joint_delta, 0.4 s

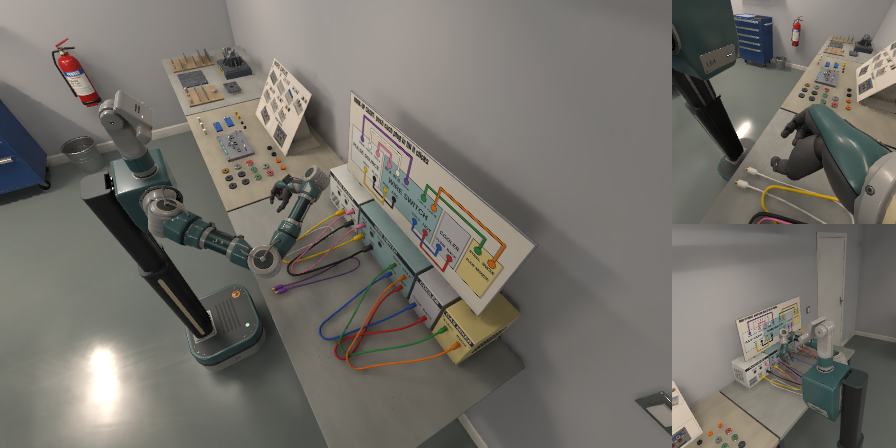R joints 68 49 -51 92 129 -109 -32, 411 -166 1134, -55 -3 -84, -12 99 4, 21, tips 15 22 124, 15 72 125, 6 44 74, -10 41 66, -22 38 59. Torso joints 751. Base. Camera 209 -992 1979, 32 57 -76, 88 -48 1

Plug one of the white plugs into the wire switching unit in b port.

R473521503537497521496499t500500500i500500500m500500500r500500500l500500500
